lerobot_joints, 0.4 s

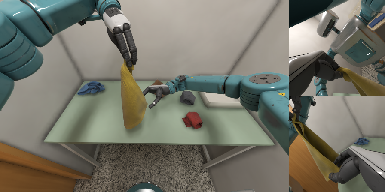R joints 89 30 -113 66 3 67 146, 452 -43 996, -80 56 -24, 57 82 0, 30, tips 15 25 124, 21 69 126, 4 70 125. L joints 114 4 -93 40 164 -115 -99, 435 11 1217, -28 -27 -92, 85 36 -37, 0, tips 16 -39 125, 21 -53 126, 5 -48 126. Torso joints 308. Base. Head -5 46. Camera 148 -7 1365, 69 -6 -72, -9 -100 0
{"right_j1.pos": 88.8, "right_j2.pos": 29.6, "right_j3.pos": -112.8, "right_j4.pos": 66.4, "right_j5.pos": 3.2, "right_j6.pos": 67.3, "right_j7.pos": 146.3, "right_grip.pos": 31, "right_thumb_x.pos": 15.2, "right_thumb_y.pos": 24.7, "right_thumb_z.pos": 124.4, "right_index_x.pos": 21.2, "right_index_y.pos": 68.9, "right_index_z.pos": 125.8, "right_middle_x.pos": 4.2, "right_middle_y.pos": 69.6, "right_middle_z.pos": 125.2, "left_j1.pos": 114.4, "left_j2.pos": 3.7, "left_j3.pos": -92.6, "left_j4.pos": 40.5, "left_j5.pos": 164.0, "left_j6.pos": -114.9, "left_j7.pos": -99.2, "left_grip.pos": 0, "left_thumb_x.pos": 16.3, "left_thumb_y.pos": -39.4, "left_thumb_z.pos": 125.4, "left_index_x.pos": 20.9, "left_index_y.pos": -53.1, "left_index_z.pos": 126.2, "left_middle_x.pos": 4.9, "left_middle_y.pos": -47.7, "left_middle_z.pos": 126.1, "t1.pos": 308.3, "forward.pos": 0.0, "left.pos": 0.0, "turn_left.pos": 0.0, "pan.pos": -5.0, "tilt.pos": 46.0}

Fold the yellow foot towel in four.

{"right_j1.pos": 88.6, "right_j2.pos": 30.0, "right_j3.pos": -112.8, "right_j4.pos": 68.2, "right_j5.pos": 3.1, "right_j6.pos": 65.7, "right_j7.pos": 146.0, "right_grip.pos": 31, "right_thumb_x.pos": 15.3, "right_thumb_y.pos": 24.6, "right_thumb_z.pos": 124.4, "right_index_x.pos": 21.2, "right_index_y.pos": 68.9, "right_index_z.pos": 125.8, "right_middle_x.pos": 4.1, "right_middle_y.pos": 69.5, "right_middle_z.pos": 125.2, "left_j1.pos": 114.4, "left_j2.pos": 3.7, "left_j3.pos": -92.6, "left_j4.pos": 40.4, "left_j5.pos": 164.0, "left_j6.pos": -114.9, "left_j7.pos": -99.2, "left_grip.pos": 0, "left_thumb_x.pos": 19.7, "left_thumb_y.pos": -74.5, "left_thumb_z.pos": 107.8, "left_index_x.pos": 19.1, "left_index_y.pos": -29.2, "left_index_z.pos": 114.1, "left_middle_x.pos": 4.8, "left_middle_y.pos": -35.0, "left_middle_z.pos": 118.8, "t1.pos": 308.3, "forward.pos": 0.1, "left.pos": -0.1, "turn_left.pos": 0.0, "pan.pos": -5.0, "tilt.pos": 46.0}
